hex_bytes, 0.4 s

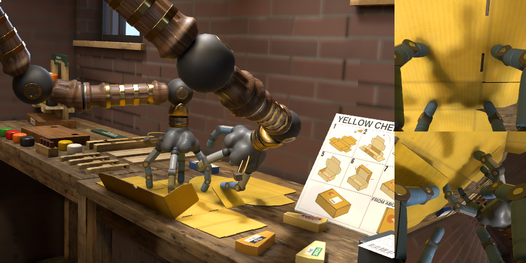R 74 343 1549, -54 51 67, -33 -86 40, 102, tips 0 -62 179, 60 0 179, 0 60 179, -60 0 179. L -45 432 1634, 0 100 0, -99 0 12, 146, tips 0 82 179, 85 0 178, 0 -83 179, -84 0 179. Base. Camera 452, 1 16 99, 100 -4 0

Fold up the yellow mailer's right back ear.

8D18B34E196D8077F67BC80080E7FF80080080080080080080080080080080080080080080040A8008008007E67FE80080080080080C7F67FE800800800
